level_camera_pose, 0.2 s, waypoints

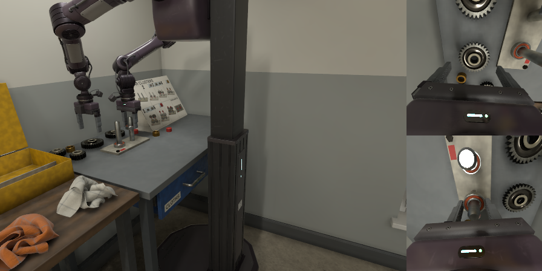R -353 346 1177, 0 100 0, -89 0 45, 51. L -529 344 1131, 0 100 0, 89 0 -46, 108. Base. Camera 1237, 0 32 95, 100 1 0
R412586544500600500411500545051 L368586533500600500589500454108 B500500500

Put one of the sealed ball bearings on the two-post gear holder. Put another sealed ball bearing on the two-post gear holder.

R412591544500600500411500545041
